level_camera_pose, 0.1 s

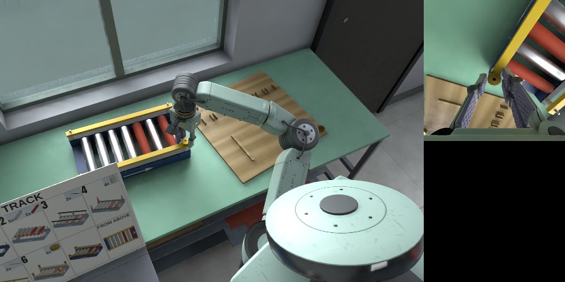R -36 977 699, 0 100 0, -81 0 58, 31. Base. Camera 1083, 4 81 58, 100 -5 0
R491744425500600500419500558031 B500500500

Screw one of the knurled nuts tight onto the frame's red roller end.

R491744425500600499401500511031
